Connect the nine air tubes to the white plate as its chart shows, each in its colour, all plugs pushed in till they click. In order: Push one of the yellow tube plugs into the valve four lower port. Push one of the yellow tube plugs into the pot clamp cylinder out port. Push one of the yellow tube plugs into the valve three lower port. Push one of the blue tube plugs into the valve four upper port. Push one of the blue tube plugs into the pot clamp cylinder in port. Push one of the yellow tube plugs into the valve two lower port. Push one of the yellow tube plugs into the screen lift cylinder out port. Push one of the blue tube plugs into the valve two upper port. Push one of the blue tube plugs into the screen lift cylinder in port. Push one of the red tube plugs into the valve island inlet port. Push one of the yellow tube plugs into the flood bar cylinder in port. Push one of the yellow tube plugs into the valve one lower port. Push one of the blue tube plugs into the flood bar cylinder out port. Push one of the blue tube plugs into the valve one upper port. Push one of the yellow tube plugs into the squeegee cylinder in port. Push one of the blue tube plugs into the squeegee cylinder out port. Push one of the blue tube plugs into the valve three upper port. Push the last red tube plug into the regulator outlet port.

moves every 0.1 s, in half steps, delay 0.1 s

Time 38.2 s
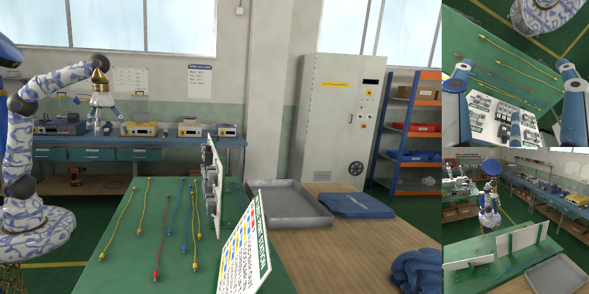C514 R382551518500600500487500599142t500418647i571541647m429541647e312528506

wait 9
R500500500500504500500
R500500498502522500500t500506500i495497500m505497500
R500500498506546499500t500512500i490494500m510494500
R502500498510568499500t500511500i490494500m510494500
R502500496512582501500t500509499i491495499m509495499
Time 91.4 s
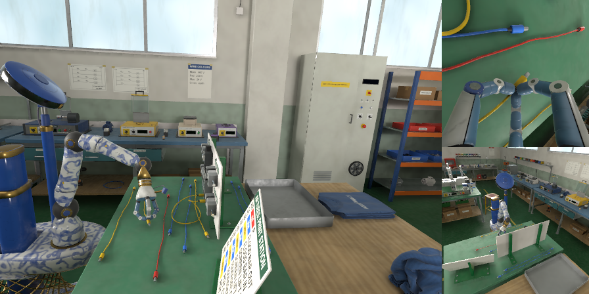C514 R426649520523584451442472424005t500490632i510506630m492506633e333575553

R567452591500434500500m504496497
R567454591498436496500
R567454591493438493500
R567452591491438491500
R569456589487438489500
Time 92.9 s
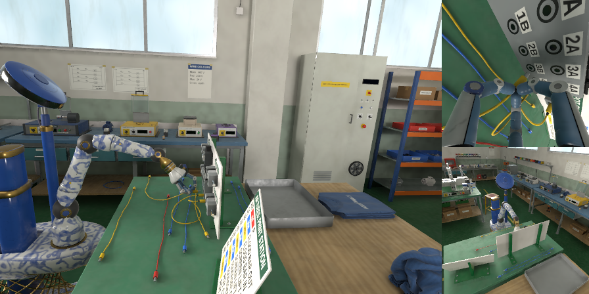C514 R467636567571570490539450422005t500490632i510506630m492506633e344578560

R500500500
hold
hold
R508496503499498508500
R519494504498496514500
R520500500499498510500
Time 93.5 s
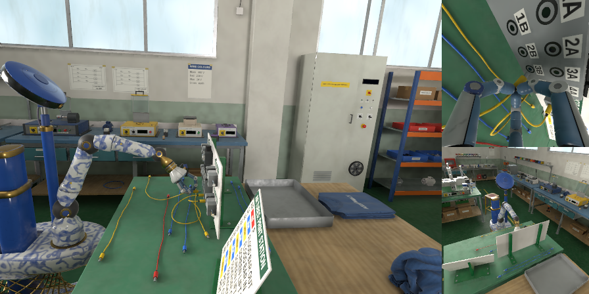C514 R469636567569572490541451423005t500490633i510506631m492506633e345579560

R516504496500500504500
R514502498
R512502501
R508500501
hold
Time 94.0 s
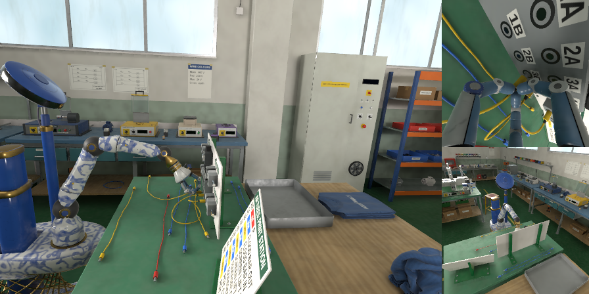C514 R472636567566575490543452423005t500490633i510506631m492506633e351581561

Rt500503498m504497497
Rt500504498i499499499
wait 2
R512500503
R521500504
R522502501
R522502501
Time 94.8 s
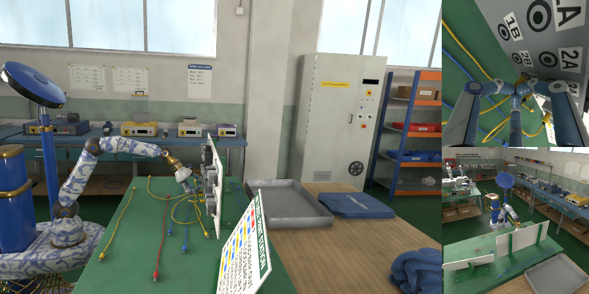C514 R474636567566575490543452423005t500490632i509505630m491506633e352582561

R520504500
R516502500
hold
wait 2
R508502499t500503499i501501501m505498497
R500502498t500498500i504503502m500501499
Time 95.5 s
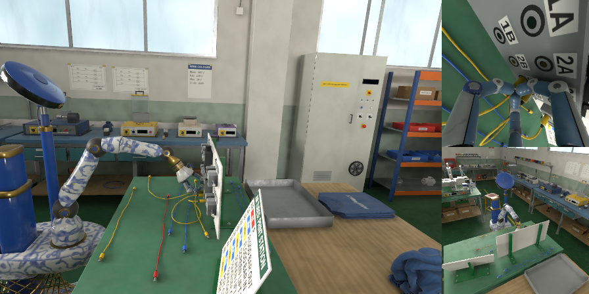C514 R475636567566575491543453423006t500489632i509505630m490506633e354583562

R496502498t500492501i508505503m494504500
R494500497t500490501i508505502m492505500
R494498499i508505502m491504500
R494500499t500496500i507504502m495502500
Ri506503502m498501500
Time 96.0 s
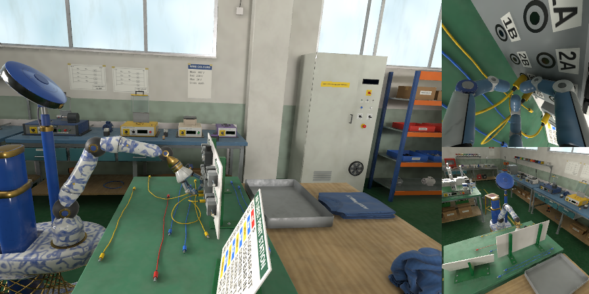C514 R474636567566574491543452423021t500481633i515509632m484510632e352582561

Ri505502502
Ri504502501
hold
R498498504500498502500m499500501
R486488518499490506500
R472478533495478513500
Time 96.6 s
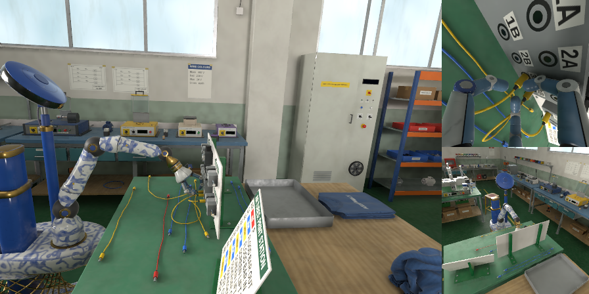C514 R473636567566575491543452423027t500479633i519512632m482511632e351581561

R465474558494462521500i499499500
R465480581497450527500i497498500
R468490590499444526500
R473498594501440524500
R477514593502436520500
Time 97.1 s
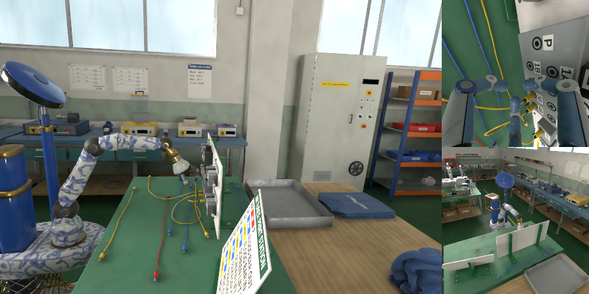C514 R465632584552585509574460446027t500479633i519511633m481511633e352582559

R483528593506436517500
R489542592512438513500
R493554591513438509500
R494560589517440506500
R496560587519442504500
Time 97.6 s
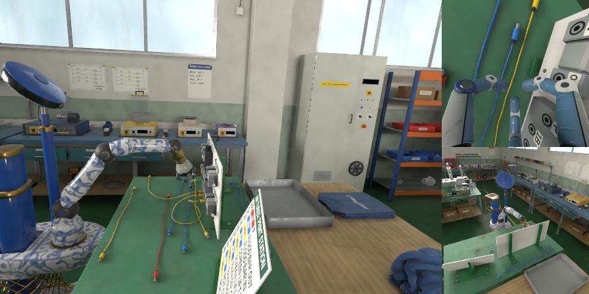C514 R459640610527589537596473494026t500479633i518511633m481511633e365589560

R496550571518452500500
R496538553516464498500
R498522534512478499500
R500514520506488499500
hold
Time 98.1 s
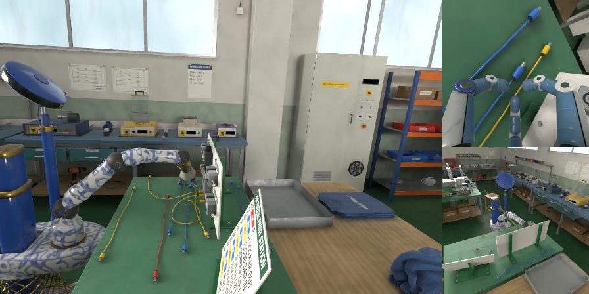C514 R458651627509583555592472527026t500479633i518511633m481511633e377600561

hold
R500500500502500500500
hold
hold
R501514512500494500500
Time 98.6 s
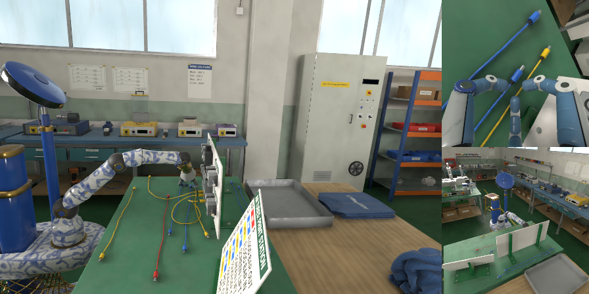C514 R458652628508582557591471529026t500479633i518511633m481511633e377600561

R503528524500488500500i499500500m501500500
R503534522500490500500t500501500
R499526512500494500500
R500514504
Rm500499500
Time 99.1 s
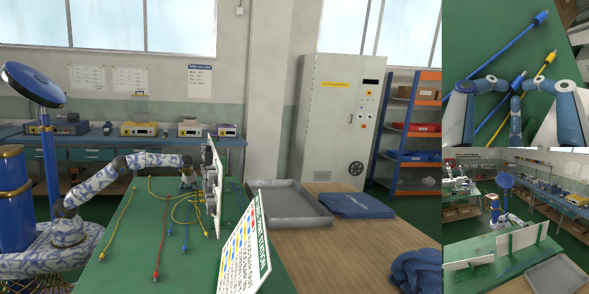C514 R458657632504582557589471535025t500480633i518511633m483511633e381604563

hold
Rm500498500
Rt500503500i497498500m502497500
Rt500505500i495497500m504497500
hold
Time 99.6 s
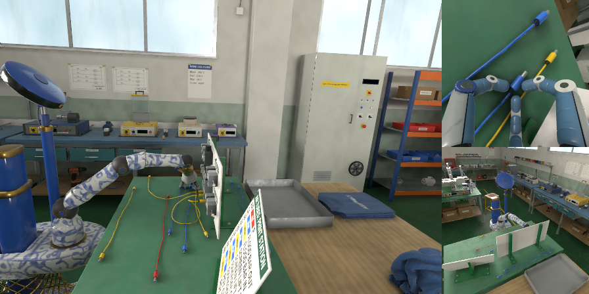C514 R458657632504582557589471535024t500480632i517510633m483511632e381605563

Rt500504500i495497499m503497500
Rt500504500i495497499m503496500
Rt500499500i500499499m503496500
R500510502m503496501
Rm503497501
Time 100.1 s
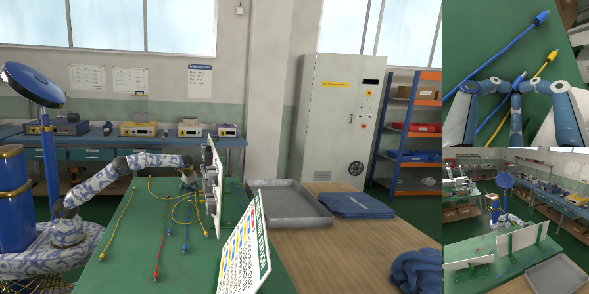C514 R458657632504582557589471535013t500485633i513508633m489508632e381605563

Rm503497500
Ri500500501m504496500
Rt500501500i498499499m501498498
Rt500503499i495498497m504496496
hold
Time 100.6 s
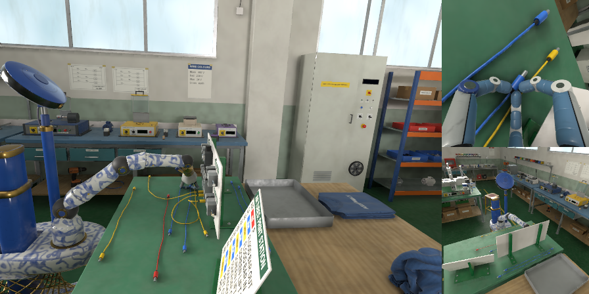C514 R458657632504582557589471535011t500485632i514507632m493506633e381605563

Rt500503499
hold
hold
R501490492498506500500i498499500
R501470476494514503500
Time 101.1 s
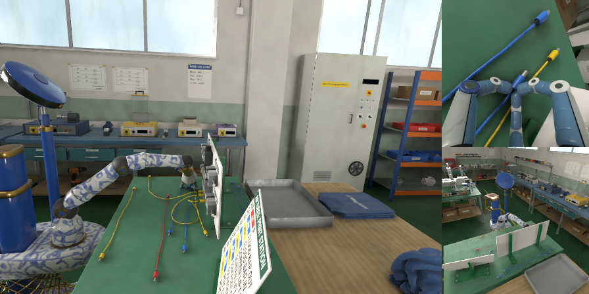C514 R458657632504582557589471535008t500485632i510506630m493506632e381605563

R499454440490532503500t500503499i498499500m503497498
R501452407486552504500t500502499i499500500m502497499
R499450391486562502500t500503499
R499450391486564500500i499499500
R501450389490564497500m502497498
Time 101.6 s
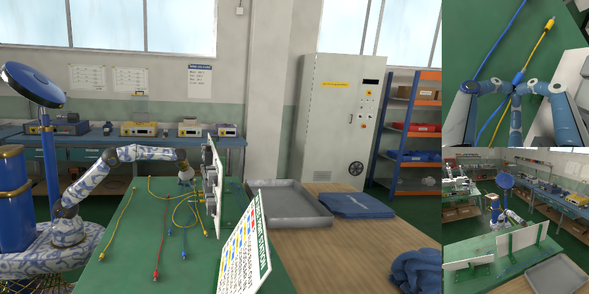C514 R459649617517586547596476510005t500486632i509505630m495505631e369592559

R501452389493564495500
R501452389497564492500
R499450389499566490500
R501452389502566486500
R503454391506564481500
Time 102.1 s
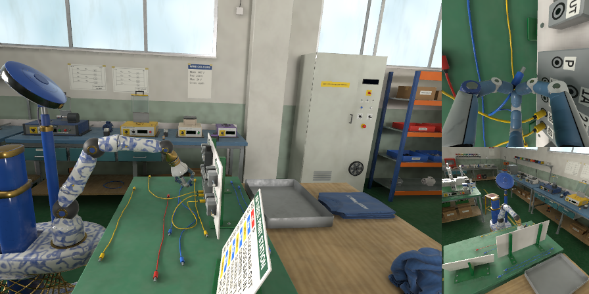C514 R460635584545587522582470451004t500487632i509505630m495505632e352581555

R508454392510560479500
R513460402512556479500
R527476434508542483500
R537492470505526487500
R533500490501514492500
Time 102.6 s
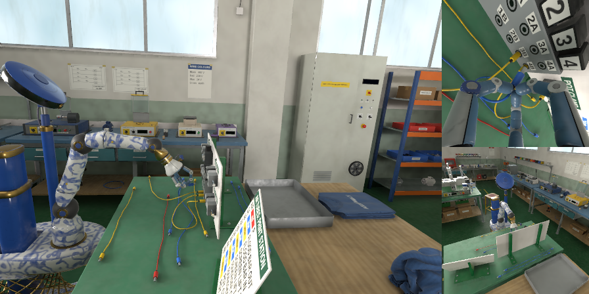C514 R464624558565576501541466415004t500487632i509504630m495505632e342577553

R518498496
R508498497500502498500t500502499i500500501m501497499
R504500500500502498500
hold
hold
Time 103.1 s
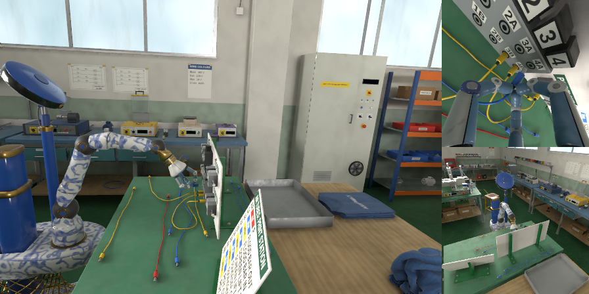C514 R469624556568574497534466412005t500487633i509505631m495505632e345578554

hold
hold
hold
hold
hold
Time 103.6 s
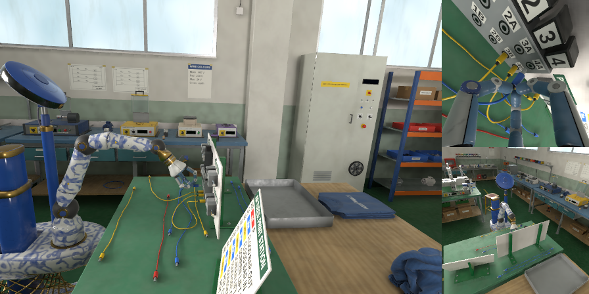C514 R469624556568573497534465412005t500487633i509505631m495505632e344578554

R506496499501508506500
R512494499499516510500
R516496500499514508500
R514498498498508504500
R514502496498504502500
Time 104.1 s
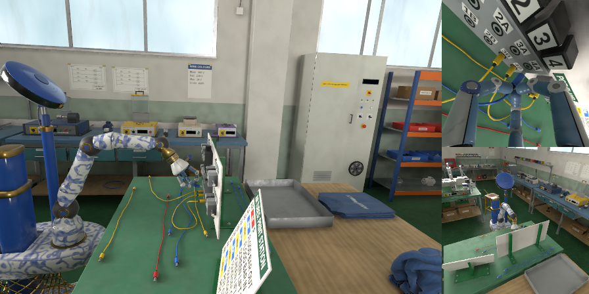C514 R470623556564577492529467410005t500487633i509505631m495504632e349580556

R514506496
R512504499
R512498501
hold
hold
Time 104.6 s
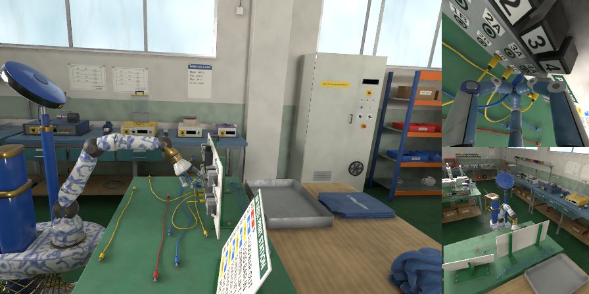C514 R473624556562578490528467410005t500486633i509505631m494505632e353582557

hold
Rt500504498i499500499m504497497
Ri498500499m504496497
hold
hold
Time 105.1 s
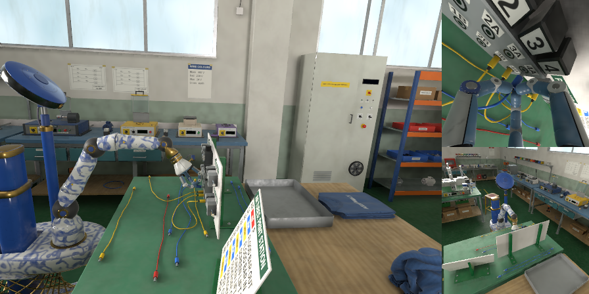C514 R473623556563577490528467410006t500486632i508505631m493505633e353582557

hold
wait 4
R496502498
R488502497
R482500498t500503499
R482498498i501500500m502497498
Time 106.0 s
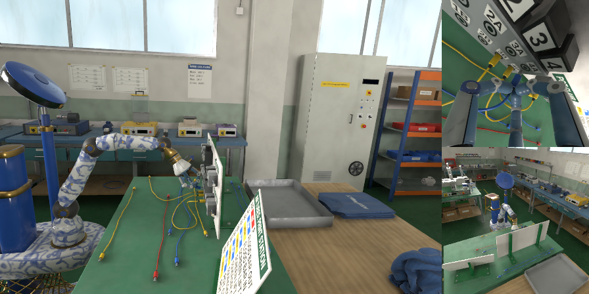C514 R472624555563577490527466410004t500487632i508505631m494505632e352581557

R488500499
R494500499
R498500500
R498500500
hold
